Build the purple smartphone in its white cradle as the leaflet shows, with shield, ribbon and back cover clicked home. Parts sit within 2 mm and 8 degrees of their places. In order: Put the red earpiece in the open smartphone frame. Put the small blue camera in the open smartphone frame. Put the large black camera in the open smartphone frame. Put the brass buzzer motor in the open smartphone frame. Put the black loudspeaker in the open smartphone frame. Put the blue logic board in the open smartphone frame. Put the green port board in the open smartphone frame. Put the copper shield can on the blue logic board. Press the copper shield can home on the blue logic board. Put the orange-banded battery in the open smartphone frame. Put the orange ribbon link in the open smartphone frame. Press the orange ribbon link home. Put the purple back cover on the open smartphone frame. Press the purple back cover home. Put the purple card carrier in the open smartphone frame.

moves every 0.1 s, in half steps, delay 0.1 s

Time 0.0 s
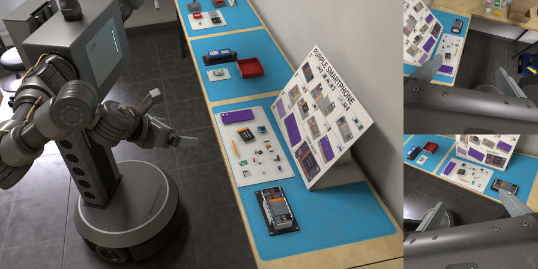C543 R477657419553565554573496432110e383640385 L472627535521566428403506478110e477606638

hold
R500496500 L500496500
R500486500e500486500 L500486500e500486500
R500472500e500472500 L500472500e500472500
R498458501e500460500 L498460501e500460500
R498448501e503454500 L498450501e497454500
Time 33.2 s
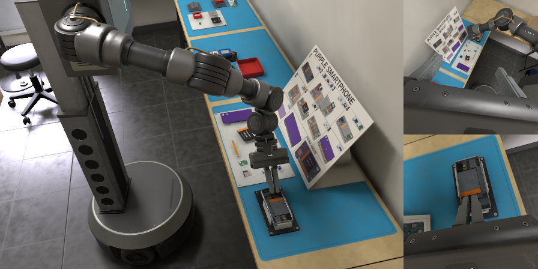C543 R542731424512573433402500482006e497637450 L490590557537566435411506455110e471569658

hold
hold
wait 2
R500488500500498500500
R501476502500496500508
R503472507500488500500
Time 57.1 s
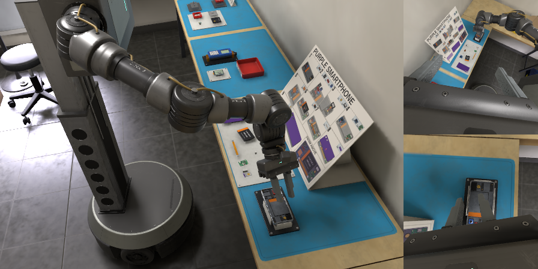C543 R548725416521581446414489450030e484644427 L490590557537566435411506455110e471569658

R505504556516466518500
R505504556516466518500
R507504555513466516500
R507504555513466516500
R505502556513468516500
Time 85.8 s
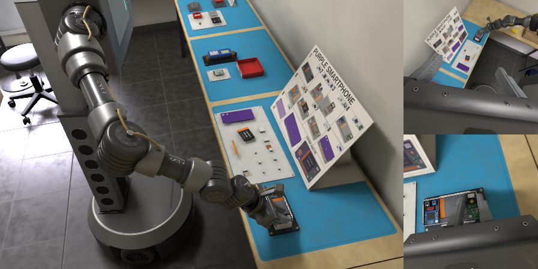C543 R546730402567573514522500402026e446645395 L490590557537566435411506455110e471569658

R501470519500512500500
R500476539500522500500
R500484554500530500500
R499492563500536500500
R500498565499538498500e523512515
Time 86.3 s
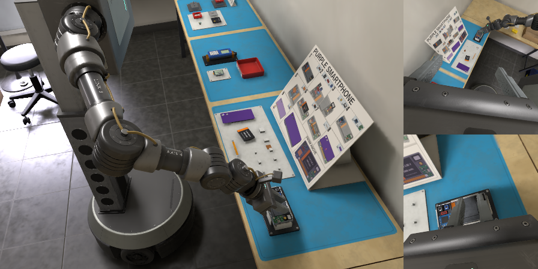C543 R546724410568573503505500400026e446644394 L490590557537566435411506455110e471569658

R500502566499538498500e534514521
R500504565500538500500
R500504565500540500500
R500502566500540500500
R500502566500540500500
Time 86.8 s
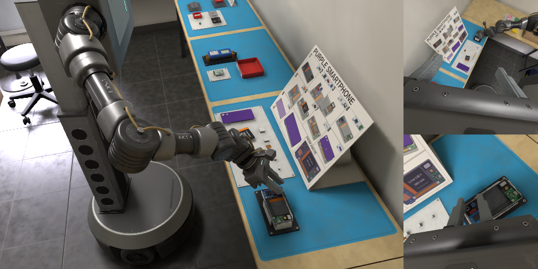C543 R546725427566573480471500404026e456649402 L490590557537566435411506455110e471569658

R500502565498540501500
R500504565498540501500
R500502565498538501500
R499504563500536500500
R498504548500528500500e553534591
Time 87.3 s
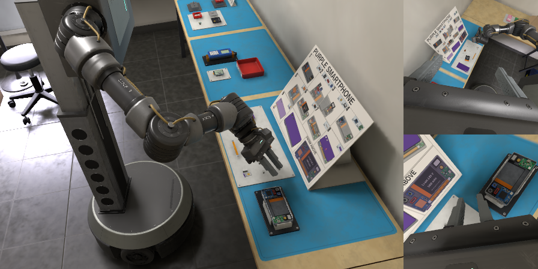C543 R546725444556572459441500419026e473662423 L490590557537566435411506455110e471569658

R498504529498518501500e546500561
R500502528500512500500e551466547
R499508537503508501500e563432546
R499502520501510502500e573400549
R499496498498514501500e558412544
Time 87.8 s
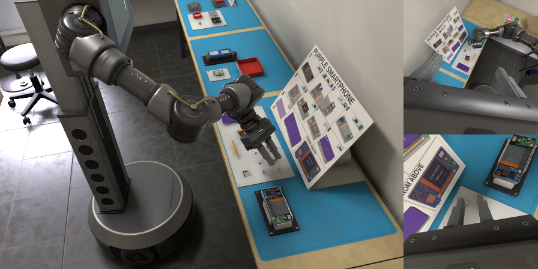C543 R546727454550573453431501427026e487651436 L490590557537566435411506455110e471569658

R499496496498514501500
R496502512499514503500e526480544
R494504535501522502500e542466589
R496502555500532500500e552452632
R499500569498538501500e544456650
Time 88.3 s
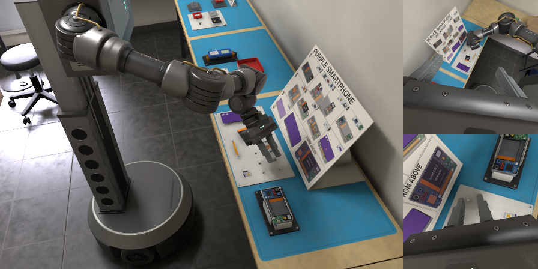C543 R546727457542572446421500439026e497641454 L490590556537566435411506455110e471569658

R500500571498540501500e527476651
R497502570498540501500e509494643
R495506564500538500500e498510641
R495512553500534500500e485526620
R499516546500526500500e477538599
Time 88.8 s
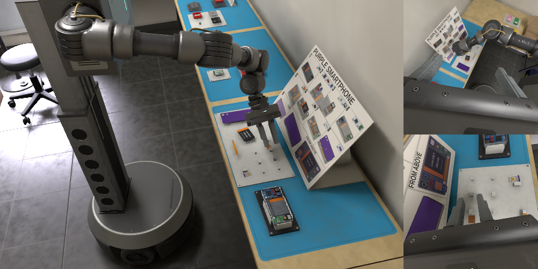C543 R546727474522572434405500469026e499640490 L490590557537566435411506455110e471569658

R497522531500516500500
R499518513
R498514501
hold
hold
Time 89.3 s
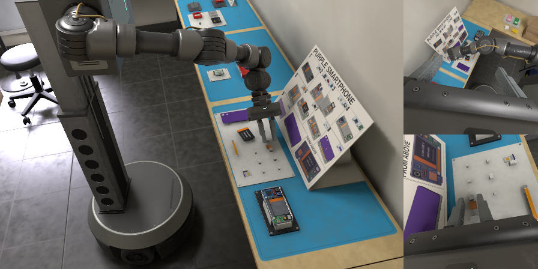C543 R545731479515572432402500478026e496646499 L490590557537566435411506455110e471569658

hold
hold
R500508500
R501516497
R499520498
